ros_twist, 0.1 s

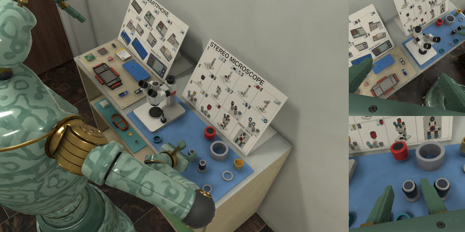R 405 -316 94, 82 -6 -57, -8 -100 0, 45. L 453 175 496, 40 -46 -79, -85 -50 -14, 110. Base. Camera -123 -657 1139, 48 37 -80, 61 -79 0

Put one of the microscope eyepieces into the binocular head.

right_twist: {linear: {x: 0.045, y: -0.002, z: -0.085}, angular: {x: 0.00, y: 0.00, z: 0.00}}
right_gripper: {position: 0.045}
left_twist: {linear: {x: 0.000, y: 0.000, z: 0.000}, angular: {x: 0.00, y: 0.00, z: 0.00}}
left_gripper: {position: 0.110}
cmd_vel: {linear: {x: 0.000, y: 0.000}, angular: {z: 0.00}}
